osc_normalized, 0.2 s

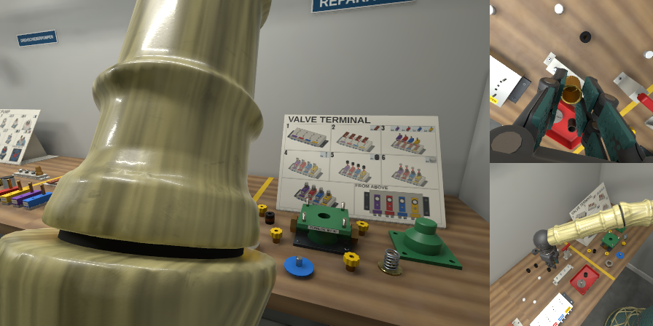R 750 3 188, -1 0 -100, 18 -98 0, 23. Base. Camera 30 -295 321, 96 13 -26, 13 -99 -1

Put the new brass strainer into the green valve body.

[-0.001, -0.010, 0.002, 0.000, 0.000, 0.000, 0.69, -0.208, 0.008, -0.120]
